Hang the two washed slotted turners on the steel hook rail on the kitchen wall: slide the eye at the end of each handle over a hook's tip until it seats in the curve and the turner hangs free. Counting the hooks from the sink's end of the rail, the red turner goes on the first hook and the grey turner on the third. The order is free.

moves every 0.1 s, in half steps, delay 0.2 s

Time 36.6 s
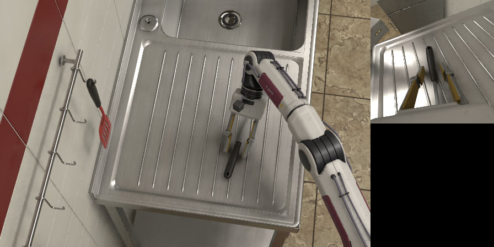C565 R522931433476573436406500534046

R500502500500500500490
hold
R500502500500500500490
R500502500500500500490
R500502500500500500490
R500502500500500500473
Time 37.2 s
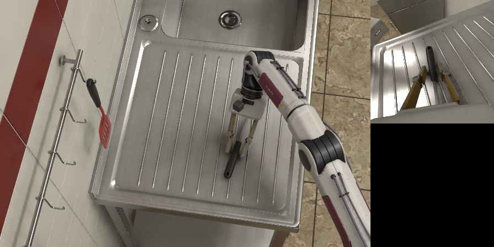C565 R522931433476573436406500534035

hold
hold
hold
hold
R491490496502506502500
R479476490501510506500
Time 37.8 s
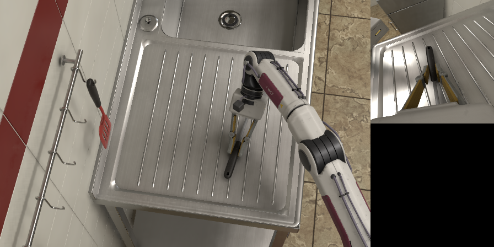C565 R522932433476573436406500534021

R463454481502518511500
R452440475501524514500
R439424467503532519500
R432414459502538521500
R429408453504542523500
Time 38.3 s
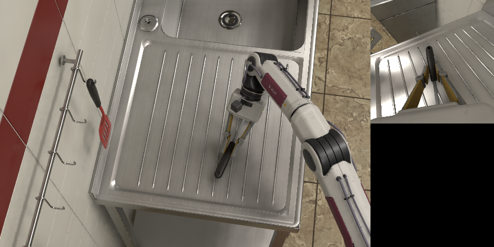C565 R516924430465571439411494545020

R430408451502542523500
R432412449502542523500
R432414447500542522500
R433416445500542522500
R435418443500544522500
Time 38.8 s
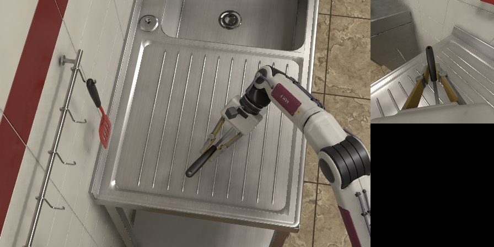C565 R501905419437564456430479569020

R435418443500544522500
R437418442500544522500
R438416440500542520500
R442414439500542520500
R446410437500544520500
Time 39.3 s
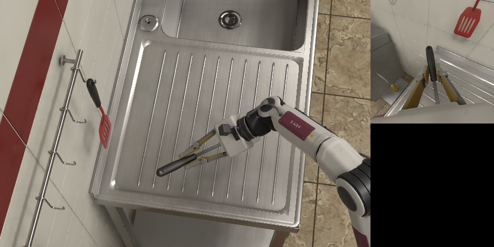C565 R486888407417551480461470587020

R451406434500544520500
R455400433499544518500
R462396432497542518500
R468390431495540517500
R475390435493538515500
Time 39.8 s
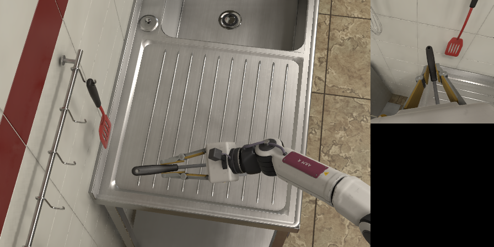C565 R475867393408538509496467594020

R482398440492532511500
R485410448490526508500
R487420457491522506500
R490436468493516505500
R494456477493510503500
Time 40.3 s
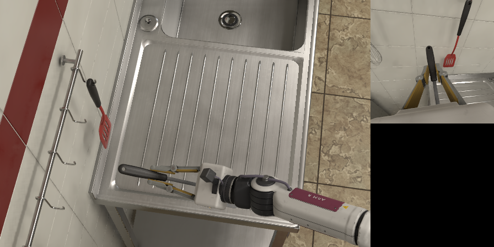C565 R470846380410531531523473594020

R495470485
R496476491496504501500
R496476491498504502500
R498478489496504501500
R498478489496504499500
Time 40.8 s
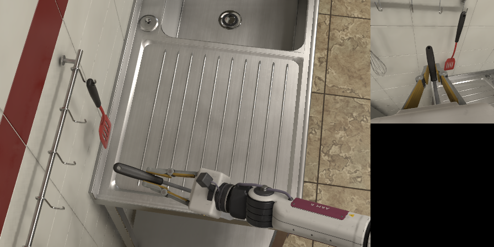C565 R468837376412531536530477593020

R496478489494504499500
R496478489
R496478489494502499500
R496476489496502499500
R491462484492504499500
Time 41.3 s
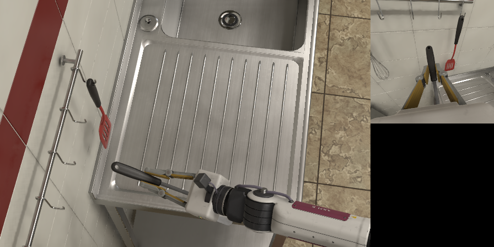C565 R468832374413532538533480592020

R484438477486506499500
R477416469480508498500
R469406468478506496500
R463402471476502496500
R458408476476498498500
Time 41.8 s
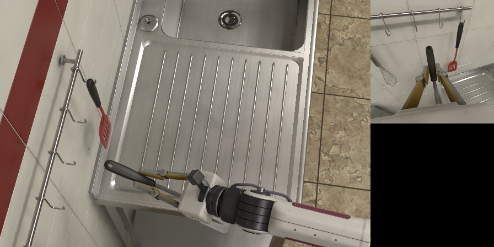C565 R465820370415536538537489592020

R457418482476496498500
R460434487480496498500
R467452492486496499500
R478470496492496501500
R488486498496498501500
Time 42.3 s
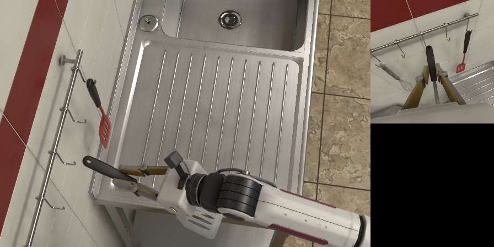C565 R456802365416545531536504593020

hold
hold
hold
R489500502498500498500
R479502504
R475504506
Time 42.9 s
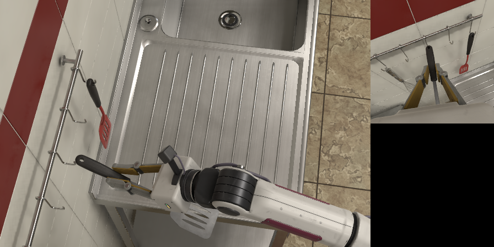C565 R454800365416545529535506593020

R483506503498500498500
R491506503
R496508501
R498512502
R498514500
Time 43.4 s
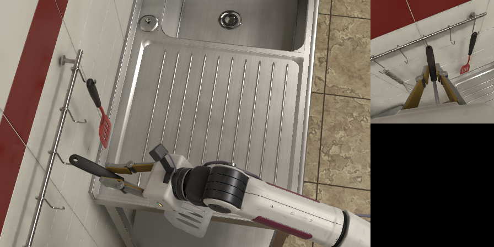C565 R450801365416547528535507593020

R498516500
R496518499
R496522501499500504500
R494524501501500506500
R498520502501500506500
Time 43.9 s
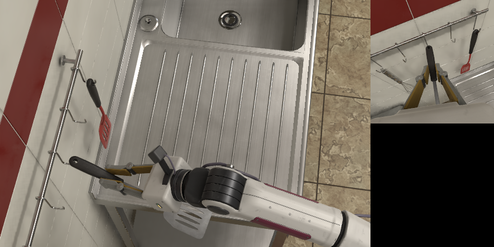C565 R450803365416547528535507593020

hold
hold
hold
hold
R496512501504500513500
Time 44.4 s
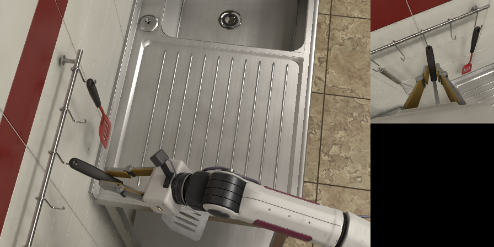C565 R449807366415544528535508593020

R493524503505498527500
R491534503509498538500
R489536504509498540500
R487534504511498543500
R485532505511496543500
R481532507513496543500
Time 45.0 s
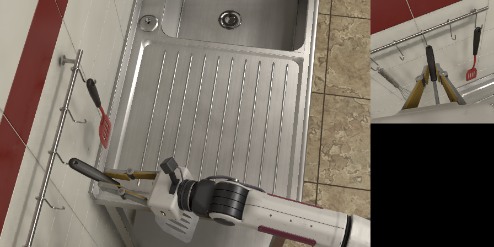C565 R447812366408526529532510594020

R479530506513496543500
R476528508512496545500
R474526509512496545500
R472524511514494545500
R470522511516494546500
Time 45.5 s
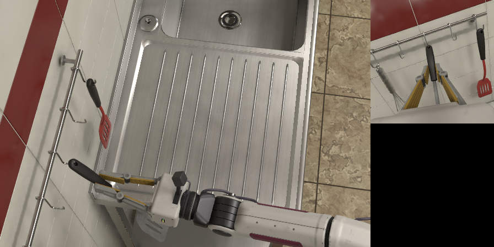C565 R443819368404493527526511596020

R470520511516496546500
R467518512516496546500
R465514514516496546500
R463512514516496546500
R465512512517498542500
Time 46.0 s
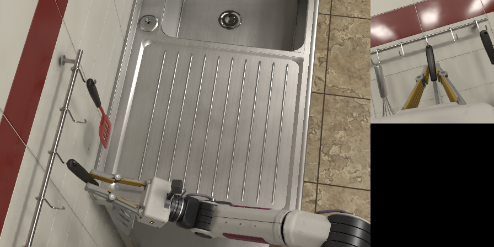C565 R436824370411460521520508598020

R467510512516498537500
R478506510511500526500
R487504506
hold
hold
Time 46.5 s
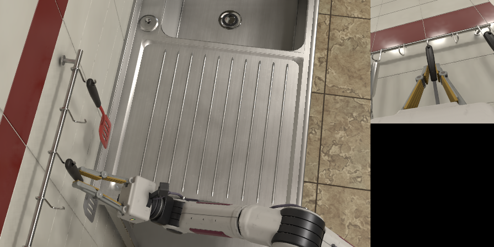C565 R429826373426434513516501599020

hold
R500498500500500500525
hold
hold
R500500500
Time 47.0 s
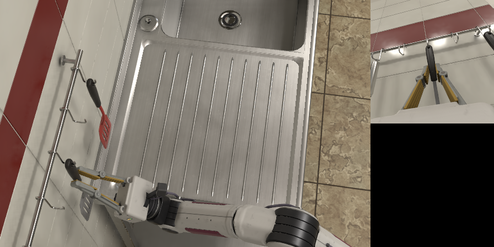C565 R429826373428432513517501599020

hold
hold
R506502499
R517500497
R538500495
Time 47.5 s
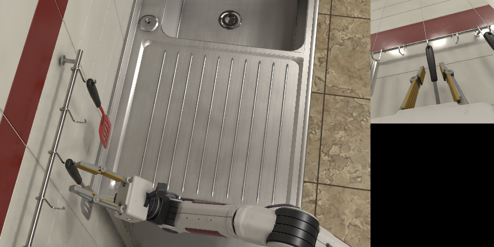C565 R429826373428432513517501599046

R561500491
R584500487
R601498482
R601498482
R584500485
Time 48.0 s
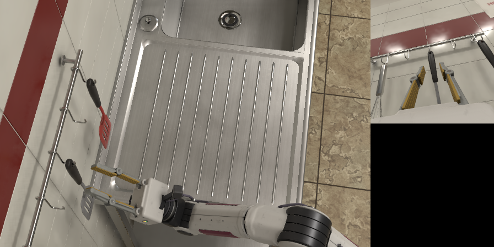C565 R440826371427433513517501599046

R559500490
R531500496
hold
hold
hold
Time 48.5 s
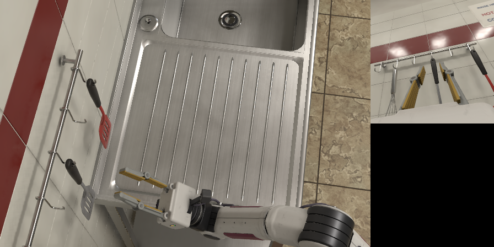C565 R454826369427433513517501599046

hold
hold
hold
hold
hold
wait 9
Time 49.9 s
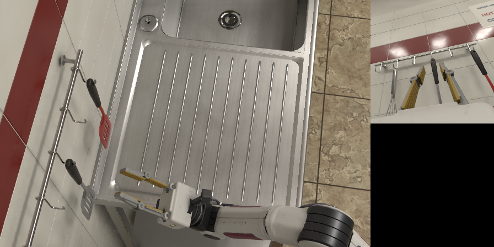C565 R454826369428432513517501599046

done
